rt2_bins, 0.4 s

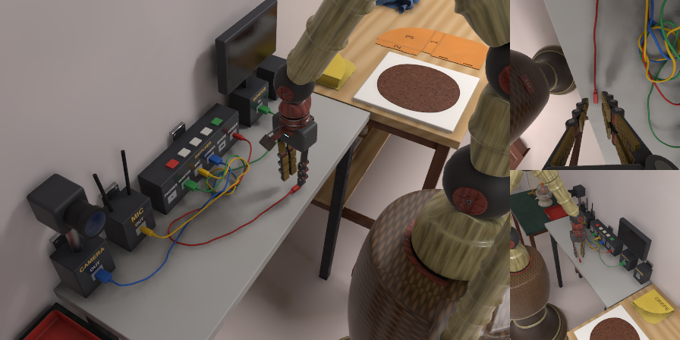R 412 -68 63, -2 -8 -100, 97 -23 0, 28. Base. Camera 49 683 910, 38 -60 -71, -85 -53 0

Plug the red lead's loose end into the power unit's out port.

0 129 127 103 129 129 128 201 128 128 128
